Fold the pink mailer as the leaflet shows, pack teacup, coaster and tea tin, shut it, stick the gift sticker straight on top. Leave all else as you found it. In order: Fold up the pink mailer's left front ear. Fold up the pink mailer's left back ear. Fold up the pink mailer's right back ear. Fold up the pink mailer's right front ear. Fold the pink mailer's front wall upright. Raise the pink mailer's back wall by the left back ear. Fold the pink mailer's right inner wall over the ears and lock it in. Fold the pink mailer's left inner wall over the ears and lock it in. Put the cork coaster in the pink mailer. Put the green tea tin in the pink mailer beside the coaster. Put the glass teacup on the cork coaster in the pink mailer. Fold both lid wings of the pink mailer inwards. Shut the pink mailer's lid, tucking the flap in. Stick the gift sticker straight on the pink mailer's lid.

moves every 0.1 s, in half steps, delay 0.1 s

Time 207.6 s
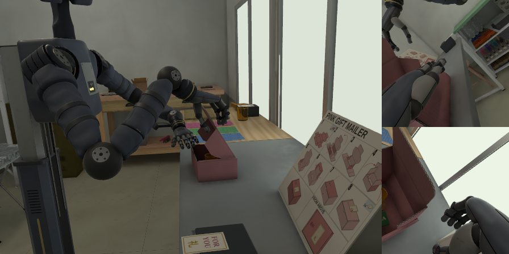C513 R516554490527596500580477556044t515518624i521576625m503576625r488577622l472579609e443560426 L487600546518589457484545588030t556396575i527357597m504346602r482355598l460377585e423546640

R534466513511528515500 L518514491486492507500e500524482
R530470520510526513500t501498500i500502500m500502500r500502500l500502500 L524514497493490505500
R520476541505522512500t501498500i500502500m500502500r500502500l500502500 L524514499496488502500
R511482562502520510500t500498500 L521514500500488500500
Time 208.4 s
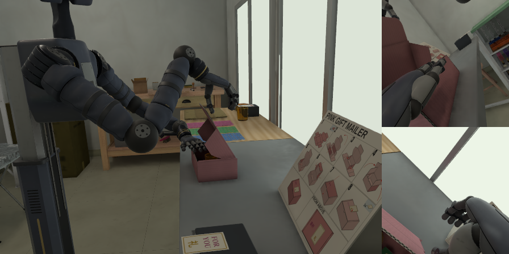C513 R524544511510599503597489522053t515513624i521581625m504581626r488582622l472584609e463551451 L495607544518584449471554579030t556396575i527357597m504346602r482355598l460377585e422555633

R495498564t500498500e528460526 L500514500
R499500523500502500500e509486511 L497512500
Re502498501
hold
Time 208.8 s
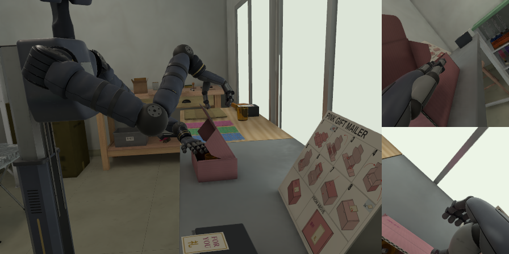C513 R522544525509600501598491517058t515510624i521583625m504583626r488583622l472586609e469542457 L496608544520584450471554579030t556396575i527356597m504346602r482355598l460377585e422556632

Li500501500
hold
R486508498e498502487 Li500500499
R451532496e489512467 Li500499500
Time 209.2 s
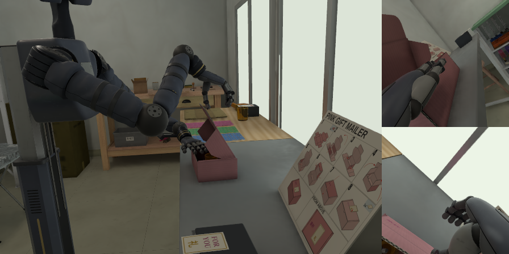C513 R522544525509600501598491517058t515510624i521583625m504583626r488583622l472586609e469542457 L496608544520584450471554579030t556396575i527357597m504346602r482355598l460377585e422556632

R427558493501500498500t500499500i500502500m500502500r500502500l500501500e472534458
R430578493502500491500t500498500
R454588495503500484500m500501500r500501500 Li500502502
R487592500503500481500t500495500 Li500503503
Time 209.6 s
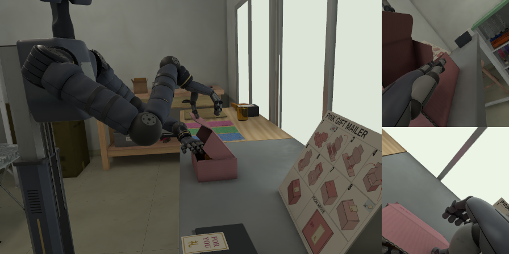C513 R510554524513599502598487516057t515513624i521584625m504584626r488585622l472587609e464549449 L496608543520584450471554579031t556396575i527355595m504346602r482355598l460377585e422556632

R510580501502500479500t501500500i500499500r500497500l500497500
R518556500501500480500t501507500i500497500m500498500 Li501501500
R517536501503500481500t501515499i499493500m500496499r500495500l500495500
R518526500503500484500t501509500i500495500m500497500 Ll500500499
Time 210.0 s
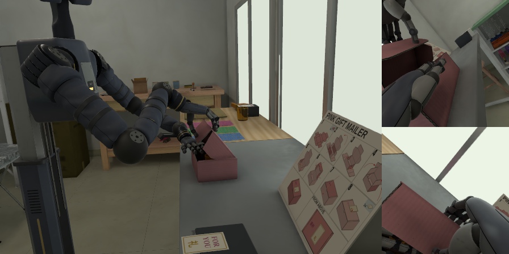C513 R509569524527596505595472516056t515513624i521584625m504584625r488583622l472584609e455558443 L496608543520584450471554579030t556396575i526357597m504346602r482355598l460377585e422556632

R518522500502500486500t501505500m500498500r500496500l500497500
R521522500502500486500t501503500r500499500e491504489 Li501499500
R518518500t501504500i500495500m500497500r500499500l500497500e496502492
R516514500499500504500t501503500i500495500m500497500r500499500l500496500e506496502 Li500500501
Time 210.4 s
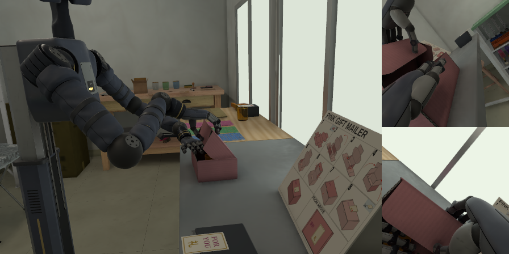C513 R513573524539592507591461515046t515520624i521581625m504581625r488579622l472581609e452559441 L496608544520584450471554579030t556396575i527357596m504346602r482355598l460377585e422556632

R513510500497500516500t501503500i500495500m500497500
R511510499495500522500t500503500i500495500m500497500l500497500 Li501500500l500500501
R510510501496500520500t500504500r500499500
R507512501497502513500t501505499i500495499 Li501500500l499500500
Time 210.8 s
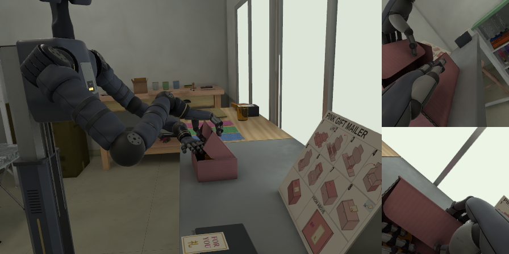C513 R514574524531595506593468516042t515522624i521578625m504578625r488578622l472576609e454558442 L496608544520584450471554579030t556396575i527356596m504346602r482355598l460377585e422556632

Rt501506499r500499500 Li500500499
Ri500496500r500499500
Li500501500l500500499
R504510498r500499500 Li500501501
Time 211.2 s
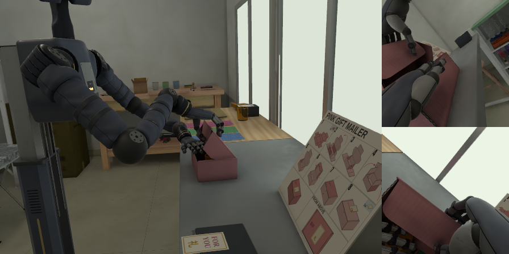C513 R514574524527596505595472516041t515521624i521578625m504577625r488577622l472575609e455557443 L496608544520584450471554579030t556396575i527356595m504346602r482355598l459377585e422556632

R506506500499500507500r500499500 Ll501500500
R506502500 L489504507l500499499
R506498500499500507500r500499500 L462492523l500499499
R504496501499500507500r500499500 L443482546l500500501
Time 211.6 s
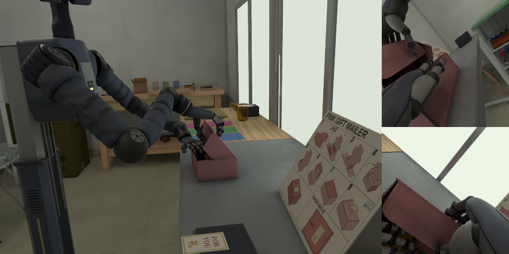C513 R514573524525597505595474516041t515521624i521577625m504577625r488576622l472575609e456557443 L495608544520584450471554579030t556396575i527356596m504346602r482355598l460377584e422555632

Rt500507499r500499500 L448484571
Rt500508499i499495500m500498500r500499500l500498500 L462490586500500500500e448464543
Rr500499500 L480486588505502504500e468452541
Rm500497499 L499478588510502506500e486446538
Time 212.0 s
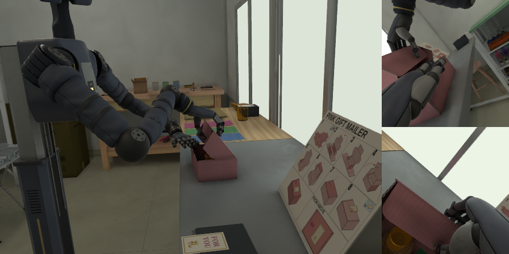C513 R515573524522597505596477516041t515522624i521577625m504577625r488575622l472575609e457556444 L484605558519584450470554579030t556396575i527357596m504346602r482355598l460377585e410549642

Rr500499500 L512472588518504507500
Rr500499500 L521464586520506507500
Rm500499500 L524462586522506508500
Rr500499500 L520468572519504508500
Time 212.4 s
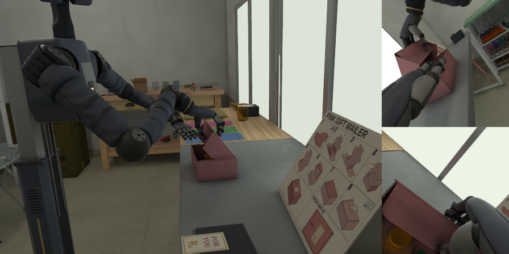C513 R515573524522597505596477516039t515522624i521576626m504576625r488574622l472574609e457556444 L486599578514590460471543586030t556396575i527357596m504346602r482355598l460377585e409537650

Rt501508498 L510484537510502503500
Rr500499500
L500502500
Rt501507499m500498500
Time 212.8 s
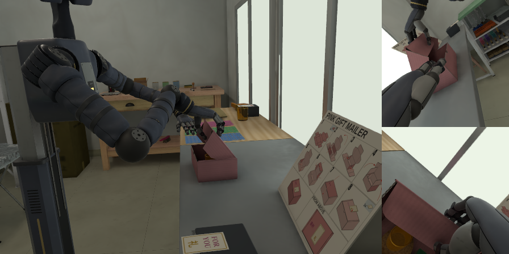C513 R515573524522597505596477516039t515522624i521576626m504576625r488574622l472574609e457556444 L488595588510594467471534589030t556396575i527357596m504346602r482355598l460377585e410532652

R496506499500500494500r500498500
R487518497501500480500
R477528496502500470500
R474534497503502466500
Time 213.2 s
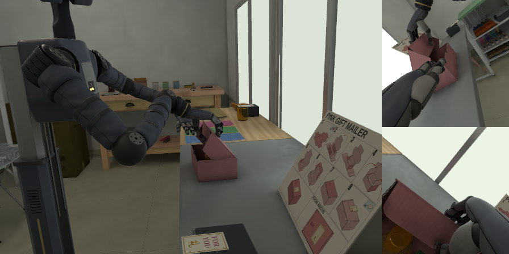C513 R513575524532594506593467516038t515523624i521576626m504576625r488573622l472574609e454558443 L488595588510594467471534589030t556396575i527357596m504346602r482355598l460377585e410532651

R477536496504502464500t500506499i500495499r500498499e457528477
R480538496504500464500
R481540497503500466500
R484540497501500464500r500499500
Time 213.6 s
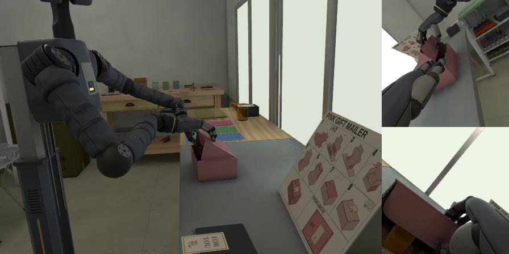C513 R509581524557582508581443514037t515524624i521576625m504576625r488573621l472574609e445564438 L488595588510594467471534589030t556396575i527357596m504346602r482355598l460377585e410532651

R488536498502500470500
R493522499501500483500
R498510499
hold
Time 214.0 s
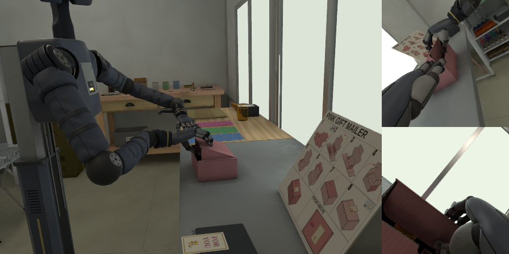C513 R508586524571570509569428513037t515524624i521576625m504576625r488574622l472573609e438569436 L488595588510594467471534589030t556396575i527357596m504346602r482355598l460377585e410532651

hold
R501500498499500517500t500503500i500497500m500499500r500499500
R503494500499498533500t500501500i500499500m500499500r500499500e523486498
R503492500499498536500t500499500i500501500m500501500r500501500l500501500
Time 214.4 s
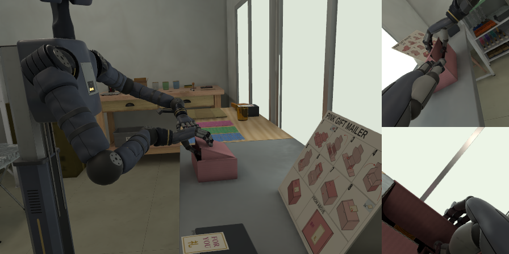C513 R507585524565576509574435514039t515523624i521576625m504576625r488574622l472573609e438569436 L488595588510594467471534589030t556396575i527357596m504346602r482355598l460377585e410532651

R501494498497498534500t500501499
R500496500498498527500t500501499i500502500m500502500r500502500l500502500
R500498500499500520500
R497502500497500516500t500494500i500507500m500507500r500507500l501508500
